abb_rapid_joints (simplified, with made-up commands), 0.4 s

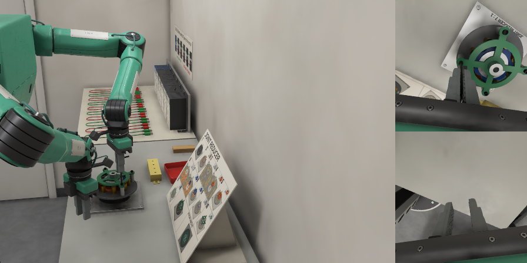R joints 81 54 -124 132 56 -64 43, 348 -239 121, -1 1 -100, 70 -72 -1, 26. L joints 85 14 -114 108 -103 68 -54, 437 -11 157, -1 0 -100, -47 88 0, 5. Torso joints 812. Base. Camera 609 -1414 843, 6 93 -37, 100 -6 1
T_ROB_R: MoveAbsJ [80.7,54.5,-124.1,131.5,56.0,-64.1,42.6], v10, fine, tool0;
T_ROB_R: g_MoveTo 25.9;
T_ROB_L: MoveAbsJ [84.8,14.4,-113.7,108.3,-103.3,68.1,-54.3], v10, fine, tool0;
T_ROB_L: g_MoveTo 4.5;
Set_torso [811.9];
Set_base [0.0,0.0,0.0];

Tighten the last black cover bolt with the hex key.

T_ROB_L: MoveAbsJ [80.9,15.7,-109.4,108.0,-105.9,72.1,-0.2], v50, fine, tool0;
T_ROB_L: g_MoveTo 0.3;
Set_base [0.0,0.1,0.0];
